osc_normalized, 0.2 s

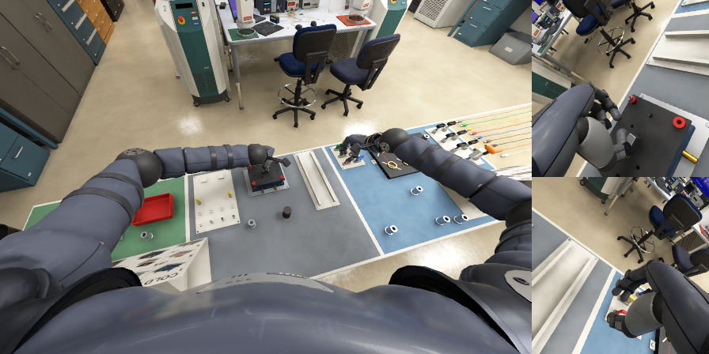R 576 -338 151, 0 0 -100, 97 25 0, 25, tips 15 27 125, 24 67 126, 6 66 125, -10 40 66, -22 39 60. L 573 -13 89, 0 1 -100, -96 29 0, 5, tips 18 -32 106, 18 -62 108, 6 -43 72, -10 -41 63, -22 -40 57. Base. Head 0 59. Camera 119 -1 734, 52 0 -85, -1 -100 0

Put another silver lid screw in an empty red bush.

[0.000, 0.000, 0.000, 0.000, 0.000, 0.000, 0.48, 0.000, 0.000, 0.000, 0.000, 0.000, 0.000, 0.000, 0.000, 0.000, 0.000, 0.000, 0.000, 0.000, 0.000, 0.000, -0.204, 0.211, -0.018, 0.000, -0.011, -0.059, 0.89, 0.000, 0.000, 0.000, 0.000, 0.000, 0.000, 0.000, -0.007, 0.015, 0.000, 0.000, 0.006, 0.000, 0.000, 0.000, 0.000, 0.000, 0.000, 0.000, 0.000]
